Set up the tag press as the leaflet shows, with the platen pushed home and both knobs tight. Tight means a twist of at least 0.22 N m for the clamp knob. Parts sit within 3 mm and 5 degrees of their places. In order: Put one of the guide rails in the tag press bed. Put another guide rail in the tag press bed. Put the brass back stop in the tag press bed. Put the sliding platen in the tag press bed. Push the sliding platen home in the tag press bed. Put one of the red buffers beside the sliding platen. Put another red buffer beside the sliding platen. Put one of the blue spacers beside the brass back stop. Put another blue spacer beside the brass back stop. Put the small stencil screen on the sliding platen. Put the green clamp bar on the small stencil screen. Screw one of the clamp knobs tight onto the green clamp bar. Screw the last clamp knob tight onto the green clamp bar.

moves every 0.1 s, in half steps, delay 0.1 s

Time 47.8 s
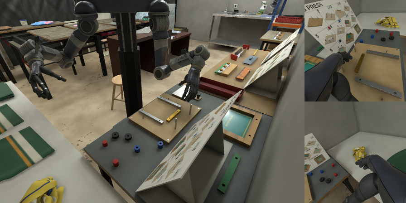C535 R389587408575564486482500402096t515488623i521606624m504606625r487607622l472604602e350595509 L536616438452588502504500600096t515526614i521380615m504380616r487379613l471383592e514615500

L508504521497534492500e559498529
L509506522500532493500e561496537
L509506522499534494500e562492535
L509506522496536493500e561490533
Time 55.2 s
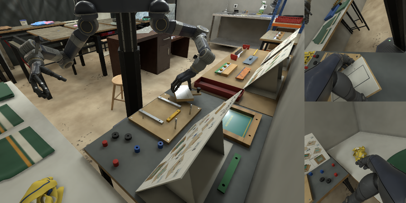C535 R389587408575564486482500402096t515488623i521606624m504606625r487607622l472604602e350595509 L542628464500600501600500509096t515508624i521396625m504397625r488398621l473402606e578564537

L477496479497462499500
L477496479500464500500e496504509
L479498478500464500500e499500506
L479498478497462499500e497502507
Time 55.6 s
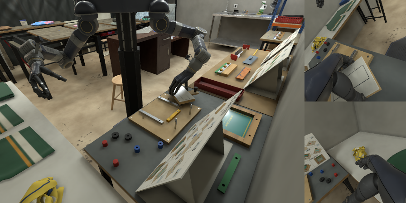C535 R389587408575564486482500402096t515488623i521606624m504606625r487607622l472604602e350595509 L537627459500600501593500537096t515508624i521396625m504397625r488397621l473402606e576566540

L478496476497462499500
L477496479500462500500
L477496479500462500500
L478496476497464499500
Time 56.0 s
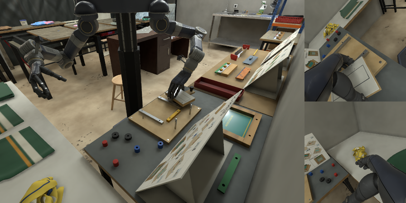C535 R389587408575564486482500402096t515488623i521606624m504606625r487607622l472604602e350595508 L532627454500600501579500562096t515508624i521396625m504397625r488397621l473402606e576566540

L478498476497464499500
L477498479500462500500
L479496478500462500500
L479496478500462500500
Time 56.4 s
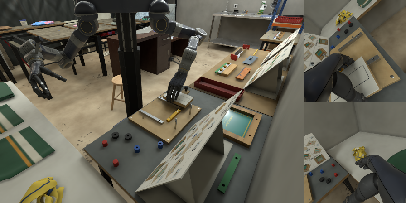C535 R389587408575564486482500402096t515488623i521606624m504606625r487607622l472604602e350595508 L527627448500600500558500581096t515508624i521396625m504397625r488397621l473402606e576568538

L477498479500462500500
L479498478497462499500t498467502
L479496478497462499500
L479496478499462498500
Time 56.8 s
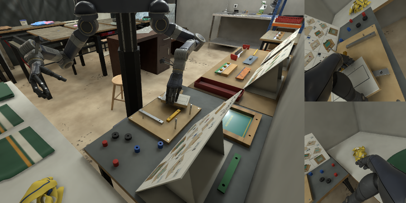C535 R389587408575564486482500402096t515488623i521606624m504606625r487607622l472604602e350595508 L523627443499600500533500594096t515508624i521396625m504397625r488397621l473402606e573578534

L479496478500462500500
L481496477500462500500
L479498478499462498500
L479498478499462498500
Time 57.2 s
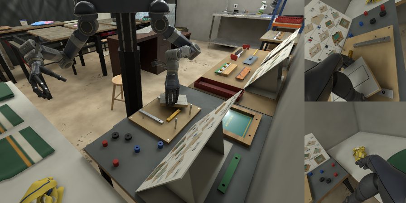C535 R389587408575564486482500402096t515488623i521606624m504606625r487607622l472604602e350595508 L518627438499600500505500600096t515508624i521396625m504397625r488397621l473402606e566590527

L479498478500462500500
L479498478502462499500
L479498478501464497500t498468502r500509502
L478496476499464498500
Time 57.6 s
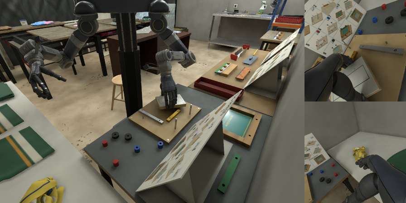C535 R389587408575564486482500402096t515488623i521606624m504606625r487607622l472604602e350595508 L513627432499600500476500597096t515508624i521396625m504397625r488397621l473402606e556600515

L479496478500462500500
L479498478500462500500
L479498478499464498500i500514503r501507501
L479498478499464498500e470496436
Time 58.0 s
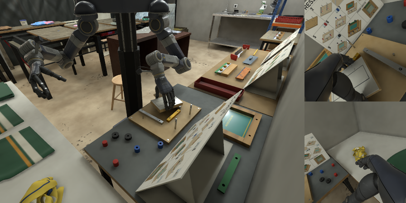C535 R389587408575564486482500402096t515488623i521606624m504606625r487607622l472604602e350595509 L509626427499600500449499586096t515508624i521397625m504398626r487398622l473402606e547605502

L479498478500464500500e471490438
L482498478500466500500e469490444
L487504487500476500500e477496463
L493510493500486500500
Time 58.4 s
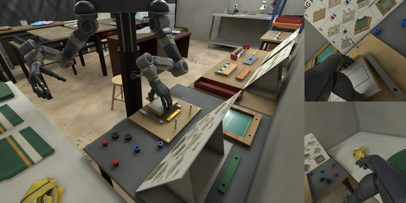C535 R389587408575564486482500402096t515488623i521606624m504606625r487607622l472604602e350595509 L504627422500600500428500570096t515508624i521397625m504398626r487398622l473402606e539604489

L497508499
hold
hold
hold
